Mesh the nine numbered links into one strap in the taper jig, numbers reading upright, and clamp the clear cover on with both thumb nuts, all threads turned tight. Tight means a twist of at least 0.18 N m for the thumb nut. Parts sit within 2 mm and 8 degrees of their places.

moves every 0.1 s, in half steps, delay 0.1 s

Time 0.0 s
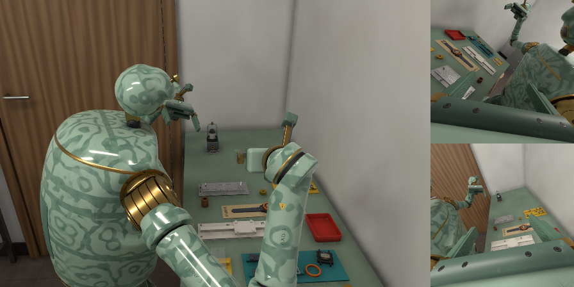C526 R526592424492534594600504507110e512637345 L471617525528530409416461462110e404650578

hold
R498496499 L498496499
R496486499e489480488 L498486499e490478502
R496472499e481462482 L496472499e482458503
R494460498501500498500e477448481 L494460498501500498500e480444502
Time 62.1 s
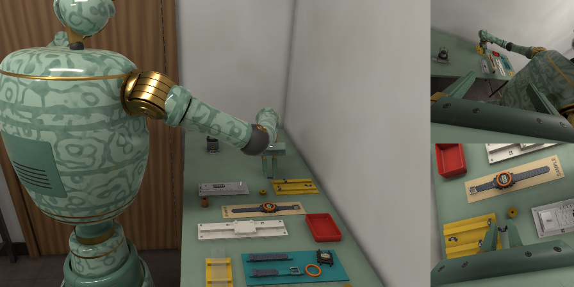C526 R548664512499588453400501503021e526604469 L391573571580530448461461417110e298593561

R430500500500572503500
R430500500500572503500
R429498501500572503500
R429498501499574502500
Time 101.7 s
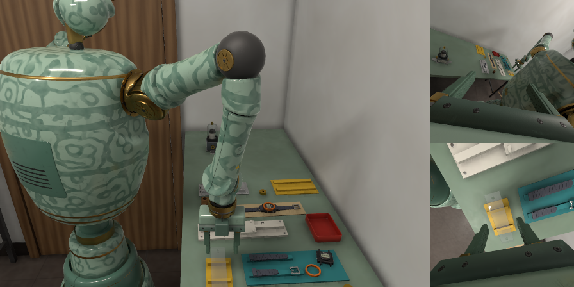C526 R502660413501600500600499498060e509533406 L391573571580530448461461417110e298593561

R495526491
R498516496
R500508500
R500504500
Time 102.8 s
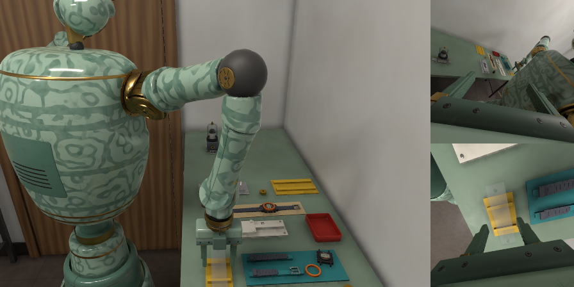C526 R500666411500600499600500503060e510540404 L391573571580530448461461417110e298593561

R502526504
R499518502
R500512500
R500510500
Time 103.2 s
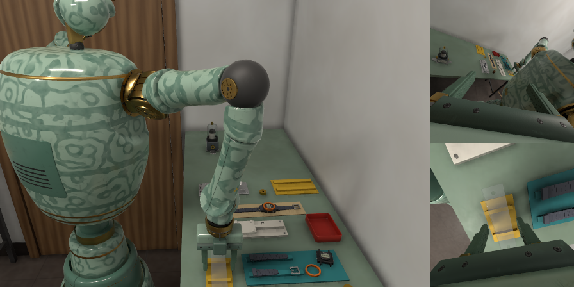C526 R501671411500600501600500501060e512545403 L391573571580530448461461417110e298593561

R500508500
R500506500
hold
hold
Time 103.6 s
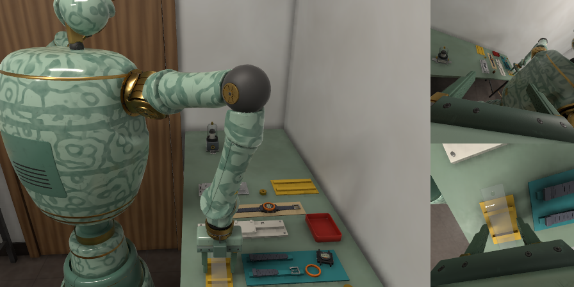C526 R501673411500600501600500501060e512547403 L391573571580530448461461417110e298593561

R500498500500500500473
hold
hold
hold
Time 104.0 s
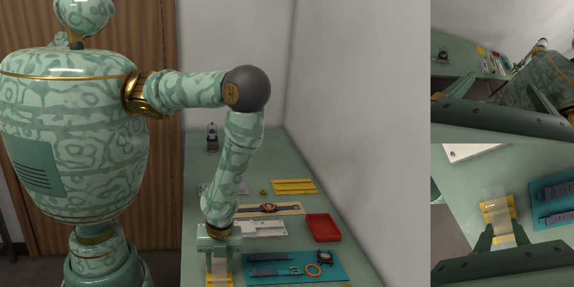C526 R501673411500600501600500501039e512547403 L391573571580530448461461417110e298593561

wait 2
R500488500
R500474500
R502454507500504500500
R506442521500508500500
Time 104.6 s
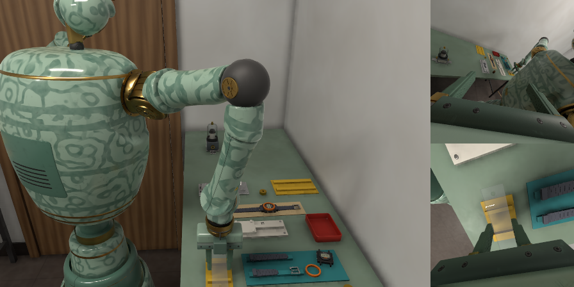C526 R501669412500600501600500501039e512544403 L391573571580530448461461417110e298593561

R514444543500518500500
R523456563500528500500
R527474577500534500500e524480543
R529490581500536500500e529498537
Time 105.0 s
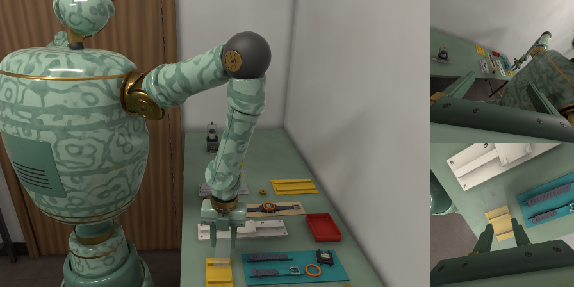C526 R505658422500600500599500485039e513533410 L391573571580530448461461417110e298593561

R529498581500538500500e530508535
R528498583500536500500e529512534
R527498584500536500500
R524500584500538500500
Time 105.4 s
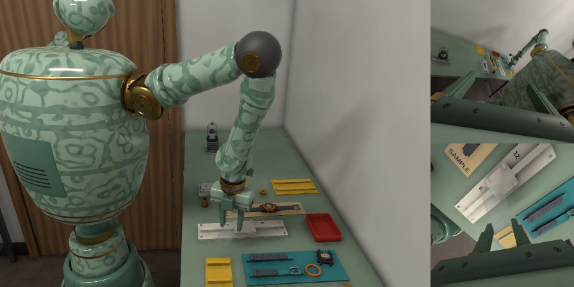C526 R511658439500600500591500459039e519534418 L391573571580531448461461417110e298593561

R521500585501538498500
R515498585501538498500
R510498586500536500500
R505498585500536500500
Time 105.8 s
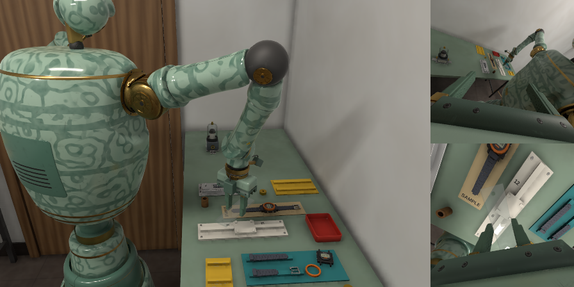C526 R515658457500600500576500435039e524539423 L391573571580531448461461417110e298593561

R501498587500538500500
R496500587501538498500
R491500586501536498500
R489498586500536500500
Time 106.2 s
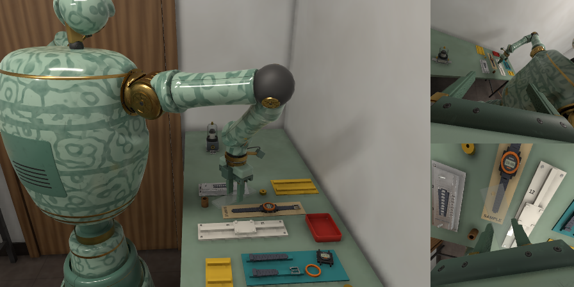C526 R515658476500600500556500417039e529551425 L391573571580531448461461417110e298593561

R484498585500536500500
R481500586501536498500
R481500586501536498500e501616540
R483500584500536500500e497606554
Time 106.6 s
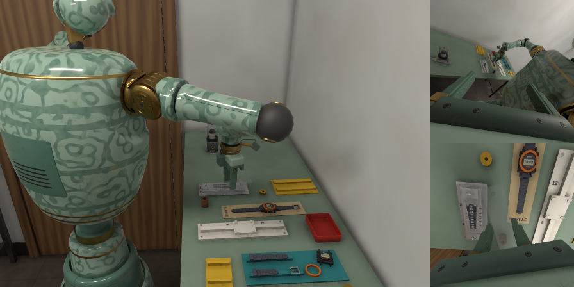C526 R511658494500600500532500405039e532574429 L391573571580531448461461417110e298593561

R482502578500534500500
R483508568501530498500
R487522551501522498500
R492532532500514500500
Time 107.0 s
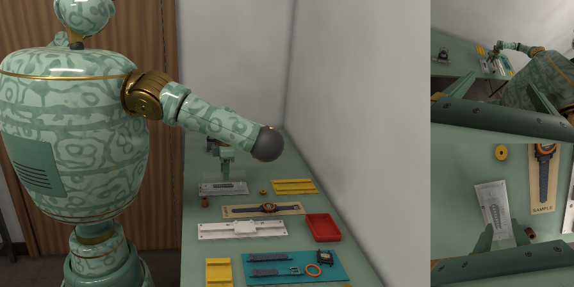C526 R508659510500600500509500400039e530594440 L391573571580531448461461417110e298593561

R497530513500508500500
R499520504
R500512500
hold
